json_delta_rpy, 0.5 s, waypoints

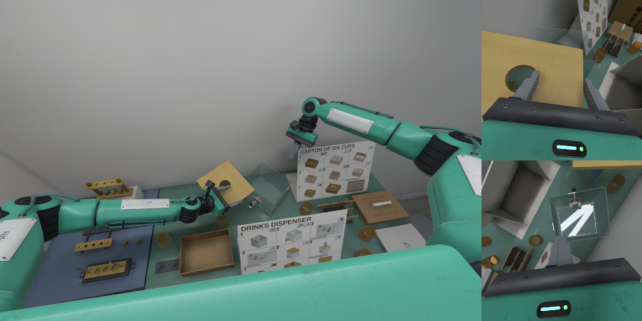R 608 -294 333, -27 30 -92, 75 66 -1, 0. L 516 -29 218, 44 -77 -47, -87 -49 -2, 77. Base. Camera 134 -11 898, 64 -8 -76, -13 -99 0

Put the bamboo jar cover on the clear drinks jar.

{"right": {"position": {"x": -0.6, "y": -0.1, "z": -0.2}}, "left": {"position": {"x": 7.1, "y": -134.8, "z": -13.7}, "rotation": {"roll": 4.5, "pitch": 5.1, "yaw": 10.9}, "grip": 0.61}, "base": {"forward": -0.1, "left": 0.1, "turn_left": 0.0}}
